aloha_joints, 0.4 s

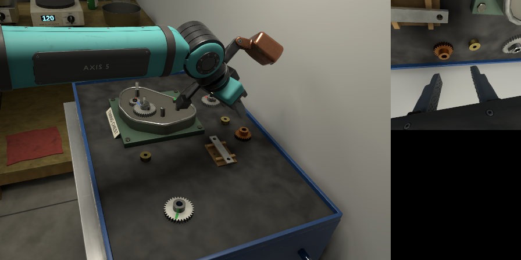R joints 8 -2 97 10 48 -15, 767 -67 1054, 61 4 -79, -6 100 1, 48. Camera 271 -518 1467, 52 61 -60, 80 -60 8
[0.134, -0.040, 1.699, 0.172, 0.833, -0.268, 0.44]

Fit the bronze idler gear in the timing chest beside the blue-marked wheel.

[0.106, -0.011, 1.708, -0.041, 0.759, 0.059, 0.44]
